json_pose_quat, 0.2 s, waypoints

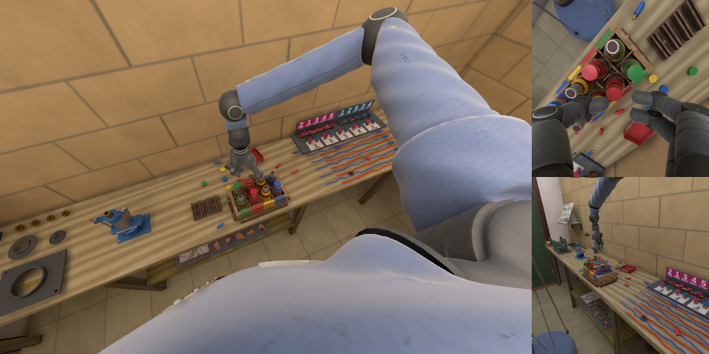R 602 -52 1021, 1 1 -100, 64 77 1, 31, tips 0 -29 160, 15 25 160, -15 25 160. Base. Head -15 57. Camera 125 -25 1736, 52 -14 -84, -26 -97 0
{"arm": {"position": [0.602, -0.052, 1.021], "rotation": [0.002, 0.342, 0.940, 0.004], "gripper": 0.031, "thumb": [0.000, -0.029, 0.160], "index": [0.015, 0.025, 0.160], "middle": [-0.015, 0.025, 0.160]}, "base": [0.000, 0.000, 0.000], "head": [-0.260, 0.994]}

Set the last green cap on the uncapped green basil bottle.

{"arm": {"position": [0.626, -0.012, 1.026], "rotation": [0.002, 0.335, 0.942, 0.000], "gripper": 0.041, "thumb": [0.000, -0.033, 0.160], "index": [0.015, 0.031, 0.160], "middle": [-0.015, 0.031, 0.160]}}
